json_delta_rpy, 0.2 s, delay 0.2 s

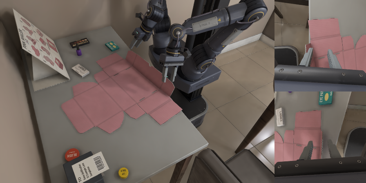R 346 -65 110, 40 -27 -88, -90 -28 -33, 40. L 342 261 115, 29 30 -91, 96 -11 27, 40. Base. Camera 832 794 800, -34 -58 -74, -86 50 1

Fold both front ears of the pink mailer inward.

{"right": {"position": {"x": 0.0, "y": -1.5, "z": 0.6}, "rotation": {"roll": 0.5, "pitch": 0.0, "yaw": -0.8}}, "left": {"position": {"x": -4.2, "y": -0.1, "z": -0.4}, "rotation": {"roll": 0.3, "pitch": -0.6, "yaw": 1.2}}}
